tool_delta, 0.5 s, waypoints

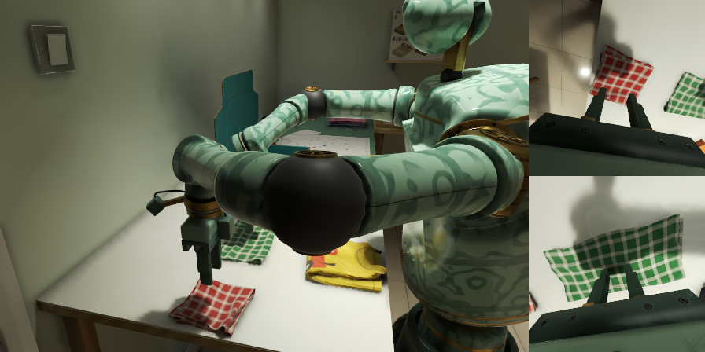R -35 449 814, 0 100 0, 25 0 97, 28. L -98 396 542, 1 100 1, 21 -1 98, 38. Base. Camera 1266, 0 37 93, 100 0 0

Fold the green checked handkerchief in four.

R500499504500500500500 L500499500500500505500 B500500500
